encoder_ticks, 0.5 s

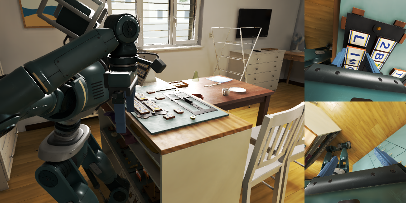R joints 158 78 -122 118 -61 114 -138, 301 -361 297, 0 0 -100, 0 -100 0, 110. L joints 73 132 -93 130 -91 71 -62, 146 502 50, -1 -1 -100, 86 51 -1, 55. Torso joints 406. Base. Camera 403 -843 522, -7 93 -36, 100 7 0
3850,2936,655,3388,1350,3350,481,110,2878,3551,994,3526,1017,2860,1346,55,406,0,0,2048

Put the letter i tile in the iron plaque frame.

3850,2936,655,3388,1350,3350,481,110,2877,3546,969,3522,1003,2834,1347,49,406,0,0,2048
